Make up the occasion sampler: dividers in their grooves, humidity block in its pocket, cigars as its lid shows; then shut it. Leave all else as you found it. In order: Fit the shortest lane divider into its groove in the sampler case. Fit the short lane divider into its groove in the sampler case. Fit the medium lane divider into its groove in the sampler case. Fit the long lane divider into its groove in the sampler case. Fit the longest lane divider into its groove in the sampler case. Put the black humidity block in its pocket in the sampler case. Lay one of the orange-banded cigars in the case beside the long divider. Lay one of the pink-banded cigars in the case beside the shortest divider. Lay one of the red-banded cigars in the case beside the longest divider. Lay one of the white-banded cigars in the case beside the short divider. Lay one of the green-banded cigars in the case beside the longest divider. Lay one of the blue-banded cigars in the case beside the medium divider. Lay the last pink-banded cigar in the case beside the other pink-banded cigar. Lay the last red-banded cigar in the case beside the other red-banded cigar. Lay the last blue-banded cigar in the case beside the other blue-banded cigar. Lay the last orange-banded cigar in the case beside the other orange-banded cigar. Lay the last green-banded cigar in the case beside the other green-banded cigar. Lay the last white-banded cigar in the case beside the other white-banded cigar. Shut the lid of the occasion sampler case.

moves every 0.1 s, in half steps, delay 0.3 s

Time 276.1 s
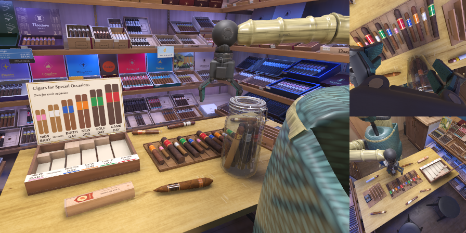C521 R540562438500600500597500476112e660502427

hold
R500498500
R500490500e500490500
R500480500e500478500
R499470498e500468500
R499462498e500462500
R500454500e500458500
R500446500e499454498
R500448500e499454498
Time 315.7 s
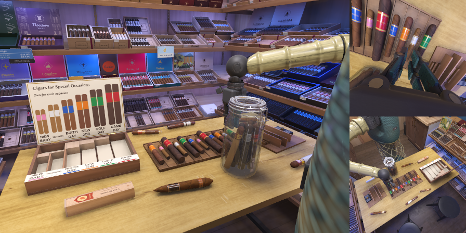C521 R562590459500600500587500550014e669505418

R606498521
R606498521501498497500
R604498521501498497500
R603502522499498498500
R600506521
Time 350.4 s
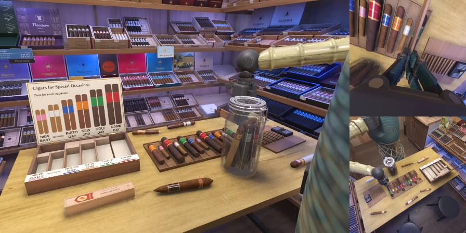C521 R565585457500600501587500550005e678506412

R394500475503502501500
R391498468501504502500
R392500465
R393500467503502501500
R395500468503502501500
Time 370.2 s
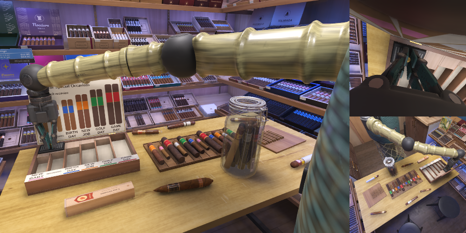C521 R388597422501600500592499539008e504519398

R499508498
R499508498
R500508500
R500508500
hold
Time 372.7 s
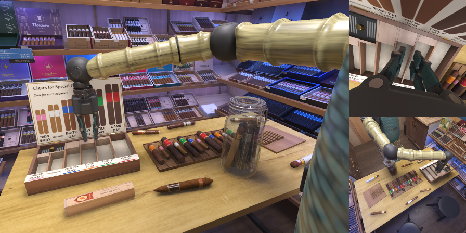C521 R425591428500600501592500540025e543510427

R609506517500498500500
R610506519
R607508518
R600512517497500499500
R574522512
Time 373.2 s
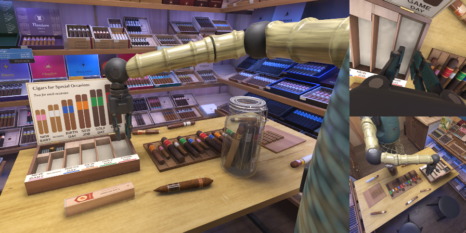C521 R457592434499600501591500541025e578508437

R544534507e538520502
R518528501
R504512500
hold
hold
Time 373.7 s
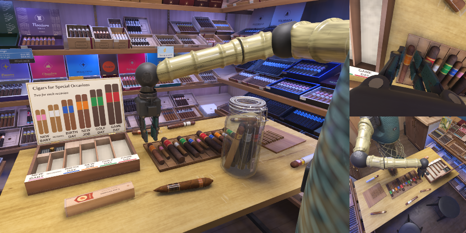C521 R476597438499600500591501541025e593509439

R500512500
R502524499
R501528497499498498500
R499526498
R499522498
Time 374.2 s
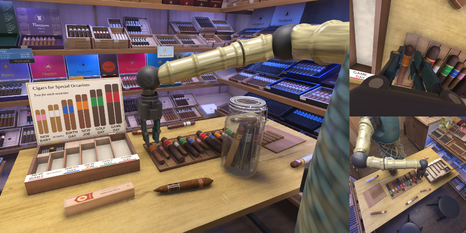C521 R477599438500600500591500541025e593510439

R500518500
R500510500
hold
hold
R502498499500500500494
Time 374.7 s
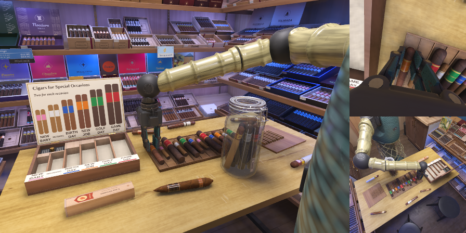C521 R477606438500600500591500542025e592513439

hold
R500500500
hold
R499490498
R499474498500500500496
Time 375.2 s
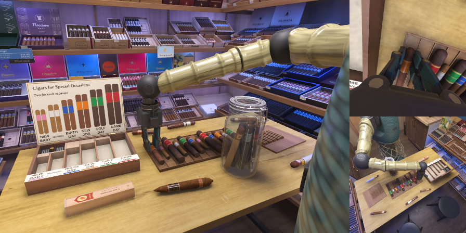C521 R477606438500600500591500542022e592513439

R497452499
R492434497503500501500e503472501
R472430495e485474500
R445442488505502502500e458480498
R420460486510502502500
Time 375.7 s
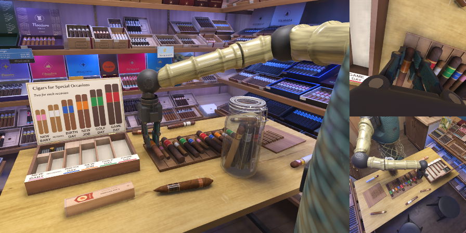C521 R477599438500600500591500542022e593511439

R406480479512500504500
R400488479511500506500
R400490479511500506500
R400492479511502506500e409500480
R400492479514502507500e410504477
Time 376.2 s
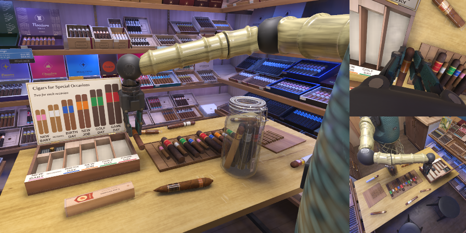C521 R458588434498600507591499541022e580505438

R401490481514500507500
R405488481511500506500
R423502482509500505500
R445512488506500504500
R472514495503500503500
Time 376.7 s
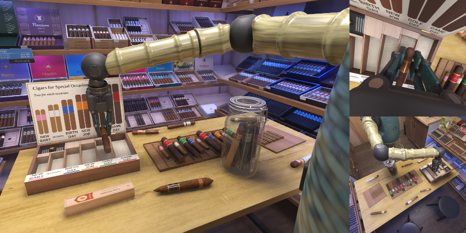C521 R432585428493598517592500540022e556504432

R490508498
hold
hold
R502514499503500501500
R503526497
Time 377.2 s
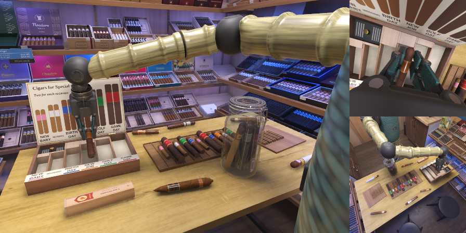C521 R422587426491597521592500540022e544505427

R505534496
R505532496
R505528496
R505520496500500500510
R504510498500500500505
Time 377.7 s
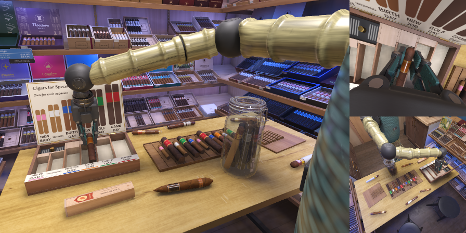C521 R423594425490597522592500540022e544508427

hold
hold
hold
hold
R502480499e508498503
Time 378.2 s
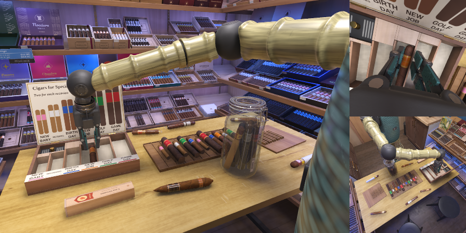C521 R423597425490597522592500540027e544509427

R512462502499500498500
R543464510497502493500
R578478520495502487497
R600494525494500485500
R607504527493500483500
R607508527492500482500e572500522
